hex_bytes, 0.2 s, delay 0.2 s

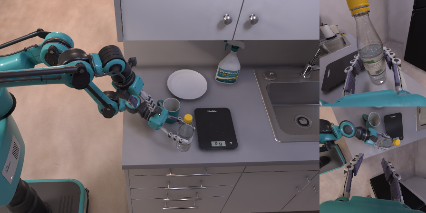R -31 848 662, 32 94 13, 87 -24 -42, 58. L 147 1060 679, 87 17 -45, -46 0 -89, 58. Camera 1162, 3 79 61, 100 -3 0

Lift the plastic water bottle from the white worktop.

8008048038008008007F185488372A7117F8829960
